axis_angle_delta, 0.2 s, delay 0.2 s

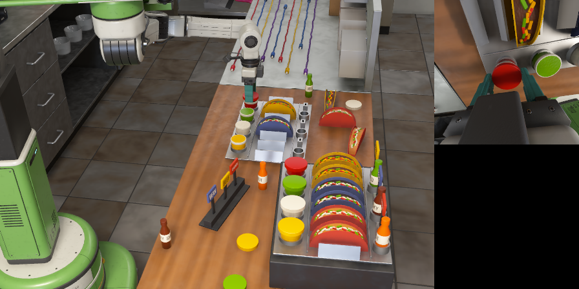R 707 334 889, 0 0 -100, -22 -98 0, 58. Base. Camera 595 -1459 1917, -1 82 -57, 100 -2 -4

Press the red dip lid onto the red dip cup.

position: 0.0 0.0 -0.9; gripper: 5.4
base: 0.0 0.0 0.0
